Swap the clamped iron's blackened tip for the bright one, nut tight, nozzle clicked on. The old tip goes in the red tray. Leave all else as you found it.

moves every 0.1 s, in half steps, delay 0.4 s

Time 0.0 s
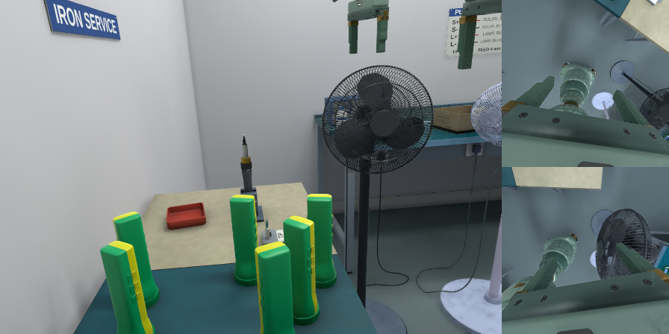C518 R575506491499600500472500596110e639438522 L594513390500600500471500596110e631456328

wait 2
B502500500
B504500500
R500500500 L500500500 B507499500
B509499500
B510499500
B512499500
B514499500
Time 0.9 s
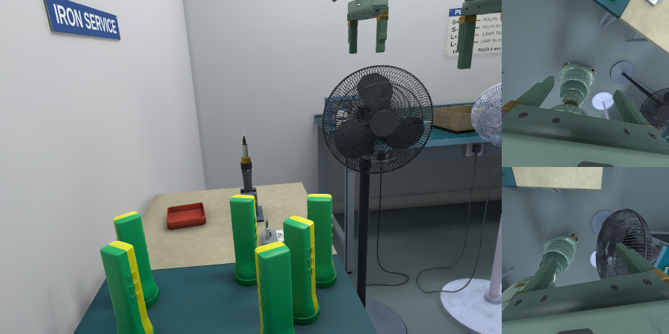C518 R574506491499600500472500596110e639438522 L593513390500600500471500596110e630456328

B516499500
B518499500
B520498500
B521498500
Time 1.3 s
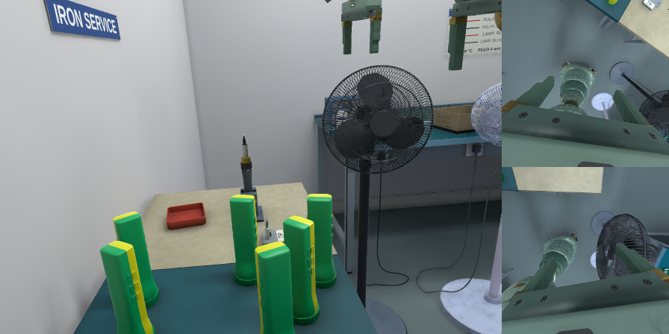C518 R570506490499600500472500596110e634438521 L589513389500600500471500596110e626456327

B523498500
B524498500
B525498500
B526498500
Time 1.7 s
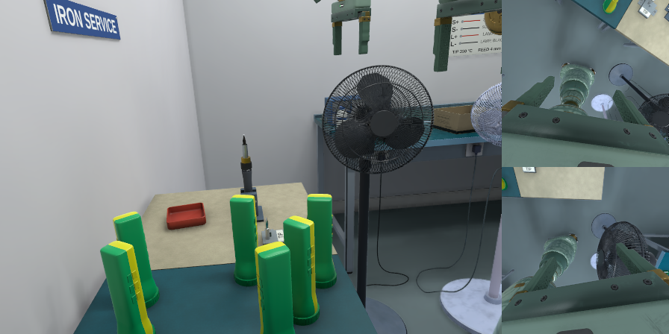C518 R562506488499600500472500596110e627438519 L581513387500600500471500596110e618456325

B527498500
B528498500
B529498500
B529498500
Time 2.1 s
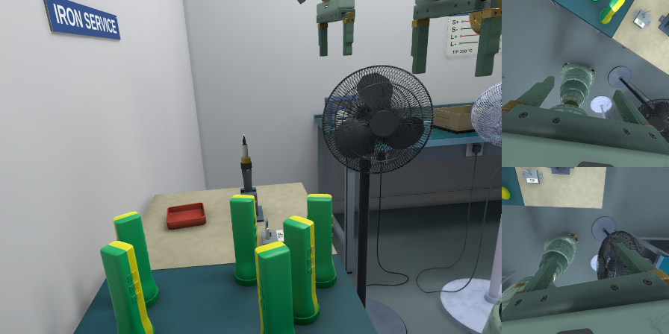C518 R553506487499600500472500596110e616438517 L572513386500600500471500596110e608456323

B530498501
B530498501
B530497500
B530497500
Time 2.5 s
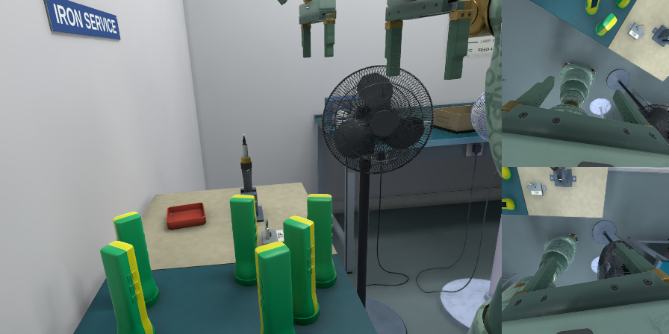C518 R539506484499600500472500596110e604438514 L559513383500600500471500596110e596456320

B530498500
B530498500
R501498497 B529498500
B528498500
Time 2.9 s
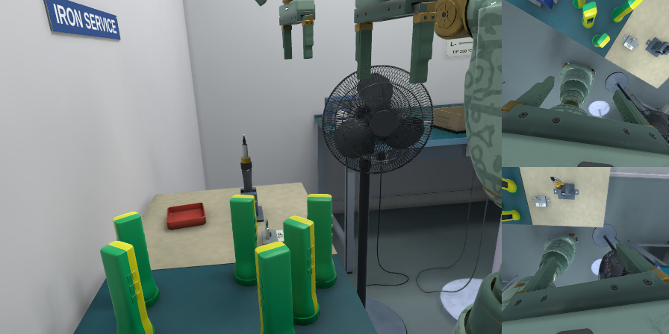C518 R526506481499600500472500596110e591438512 L546513380500600500471500596110e583456318

B527498500
B527498500
B526498500
B525498500
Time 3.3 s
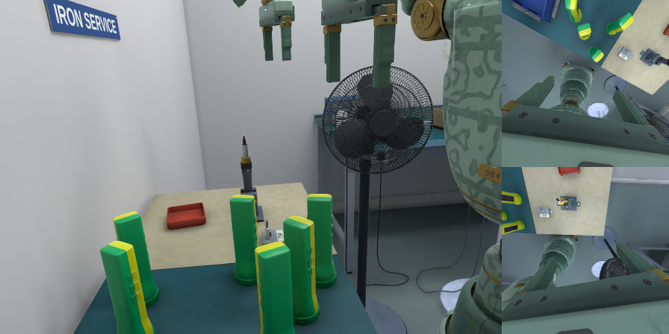C518 R513506478499600500472500596110e578438509 L533513377500600500471500596110e570456315

B524498500
B522498500
B520498500
B519498500
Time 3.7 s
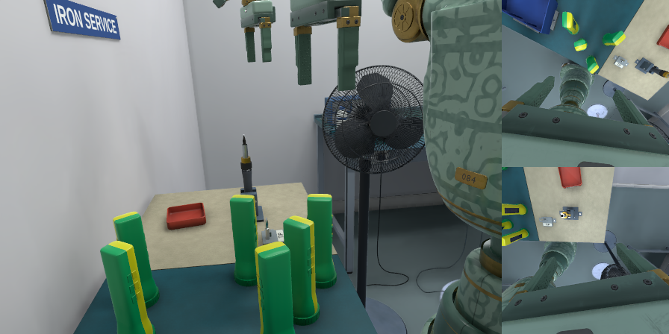C518 R503506476499600500472500596110e566438506 L523513375500600500471500596110e558456312

B517499500
B515499500
B514499500
L502498499 B512499500
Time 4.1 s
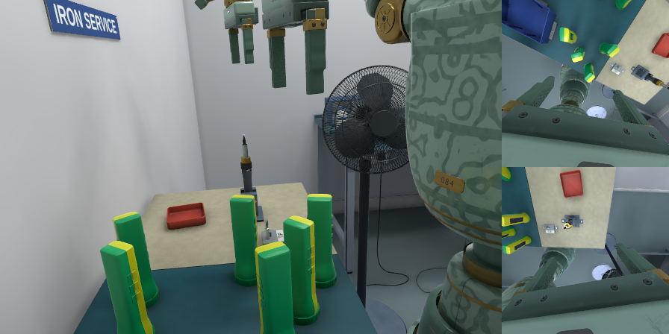C518 R492506473499600500472500596110e557438504 L511513372500600500471500596110e549456310

B510499500
B508499500
B505500500
B503500500
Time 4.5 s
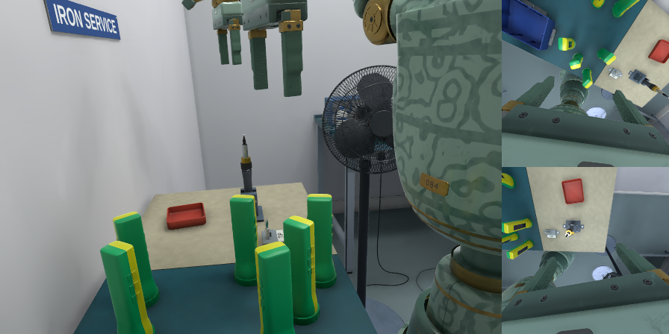C518 R485506472499600500472500596110e550438503 L505513371500600500471500596110e542456309

hold
hold
hold
hold
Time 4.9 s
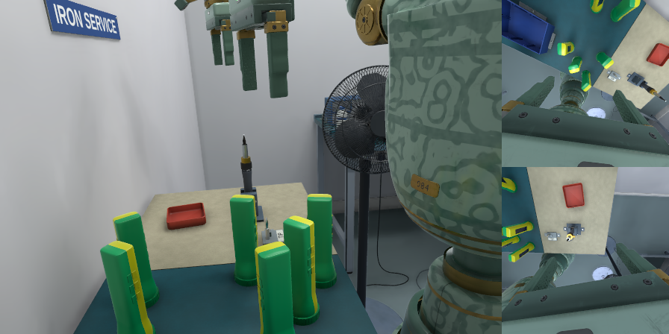C518 R481506471499600500472500596110e546438502 L501513370500600500471500596110e538456308

R504500505
R506502513498502501500
R509504522498504501500
R515508533498504501500
R520512538496504499500
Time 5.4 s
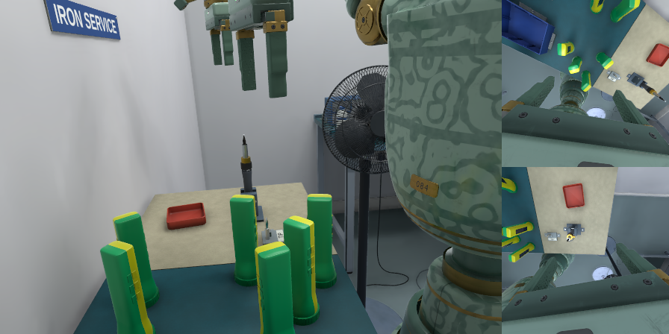C518 R481506471499600500472500596110e546438502 L501513370500600500471500596110e538456308

R523518539494504500500e530536537
R525526538494502500500e529544539
R528534535491500499500e529550539
R529540526491498497500e525558538
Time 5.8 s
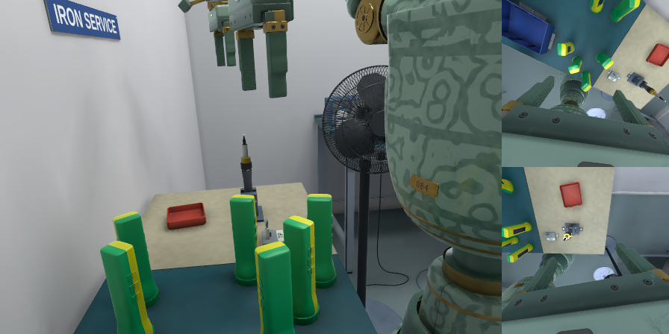C518 R483507475499600499474501597110e549440505 L501513370500600500471500596110e538456308

R528548514490494495500e518564536
R524554503488490495500e510570532
R520556490489486497500e505576528
R516556476491482497500e492576521
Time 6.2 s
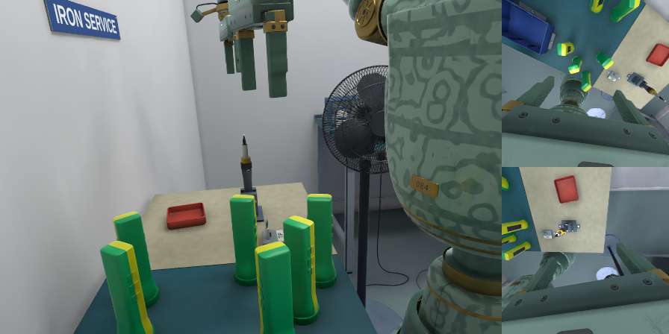C518 R489513484499600492476507597110e556450514 L501513370500600500471500596110e538456308

R509554463491476497500e480576515
R504550453493472498500e469572508
R500542446496468501500e463564501
R496532440499466503500e455552495
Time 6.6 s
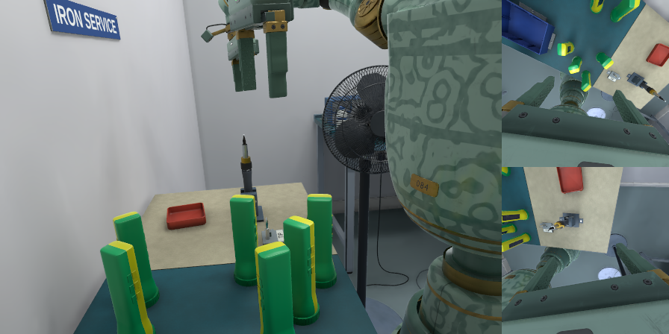C518 R494525485503599484469516594110e559465521 L501513370500600500471500596110e538456308

R493524439501466504500e451538490
R493518444504464507500e449528485
R492512448507466508500e450524482
R490504455509468508500e450516482
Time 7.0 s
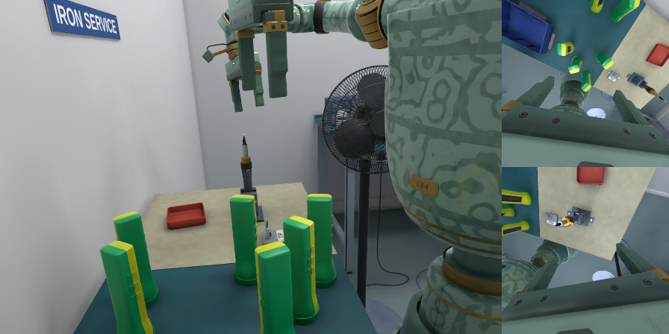C518 R495536475508598480450522584110e553481523 L501513370500600500471500596110e538456308

R490498461509470510500e454508481
R490496468509472510500e460492481 Le502500499
R490496474511476509500e465488484
R490492480511480509500e470486484
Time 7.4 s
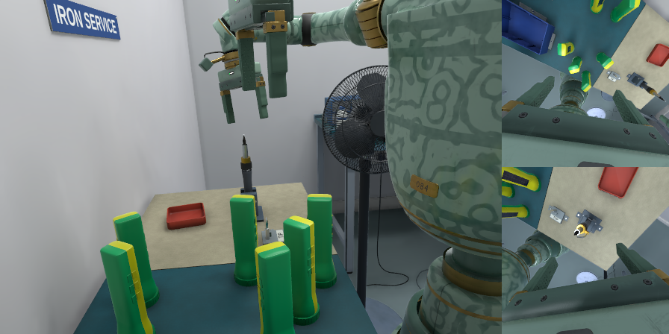C518 R493540463508599485429516569110e542488520 L501513370500600500471500596110e538456308

R493492485509486508500e480488490
R497494490506490505500e487492493
R498496494503494503500
hold
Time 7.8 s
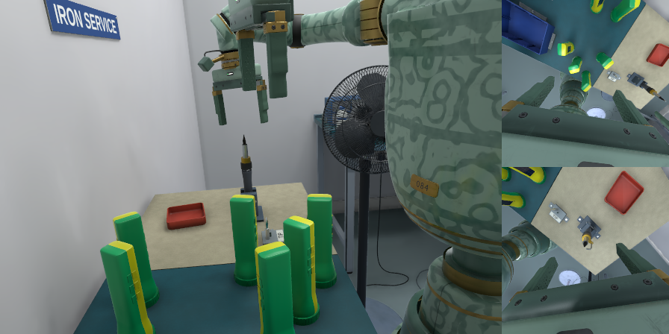C518 R490540456504600495415506553110e533488516 L501513370500600500471500596110e538456308

hold
hold
R503522503501498502460
R506544505501498502460
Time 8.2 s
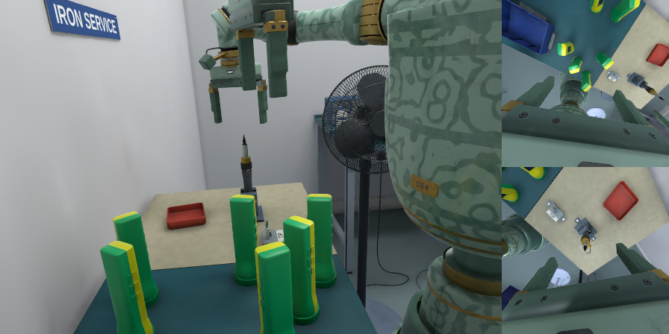C518 R489539453500600500411500546110e529486513 L501513370500600500471500596110e538456308

R505552503501500502461
R503552501
R502552499
R500548500
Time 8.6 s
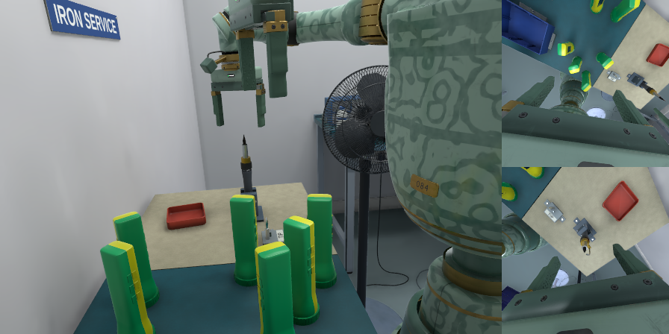C518 R489542453499600500411499545083e530486514 L501513370500600500471500596110e538456308

R500542500
R502536499
R502522499
hold
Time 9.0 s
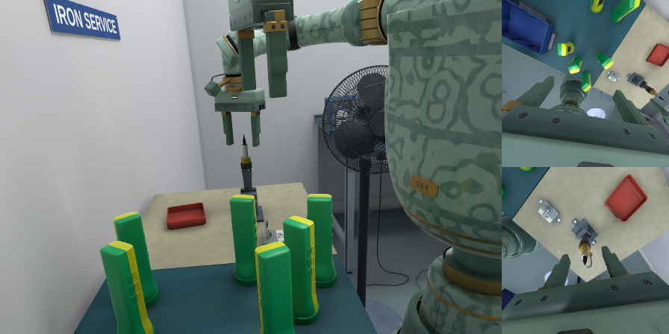C518 R489554454499600501411498545060e530489514 L501513370500600500471500596110e538456308

hold
hold
hold
hold
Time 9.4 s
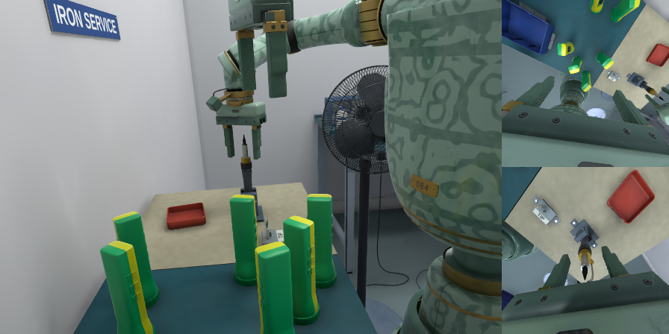C518 R489561454499600501411498545060e529491513 L501513370500600500471500596110e538456308

hold
R503506501500500500480
R503514501
R503516501
R504514501
R504508501
hold
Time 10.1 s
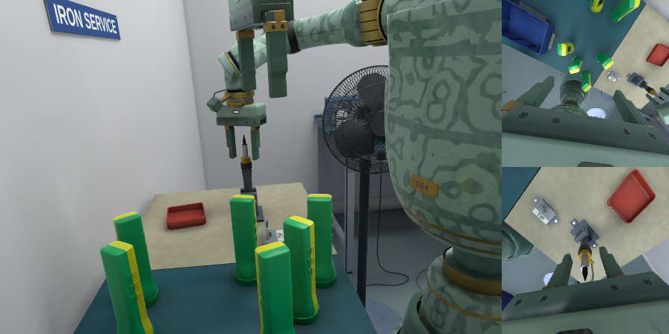C518 R489561454498600501411498545051e529491513 L501513370500600500471500596110e538456308

hold
R500500500499500498474
hold
hold
